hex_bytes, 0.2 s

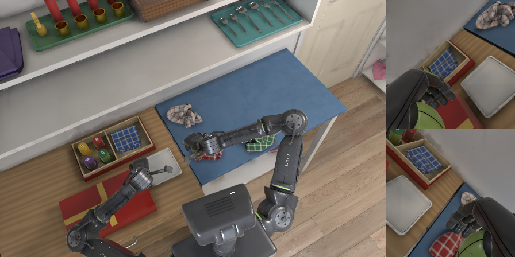R -45 1203 651, 0 100 0, -62 0 78, 45, tips 15 17 124, 21 77 125, 4 77 125, -13 77 122, -27 80 110. L -234 1203 551, 0 100 1, 31 1 -95, 45, tips 15 -17 124, 21 -76 125, 4 -77 125, -13 -78 122, -27 -79 109. Base. Camera 2206, -3 84 54, 100 4 0

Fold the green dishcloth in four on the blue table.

7FF8048028008008008898008008008008008008008008008008008008008008007FF7FC80280080080087F8008008008008008008008008008008008008008008007A66DE805
